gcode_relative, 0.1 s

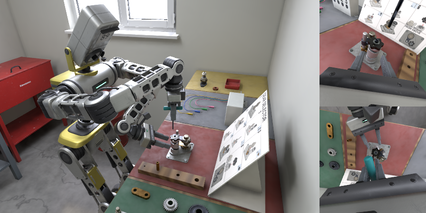R 482 -32 213, 0 0 -100, -42 91 0, 15. L 452 -35 69, 77 44 -47, 50 -87 0, 46. Camera 744 -725 680, -36 79 -50, 91 40 -3

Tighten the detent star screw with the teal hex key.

T1 G91 G1 X1.1 Y4.8 Z-7.2 A0.0 B0.1 C3.5 S0.3
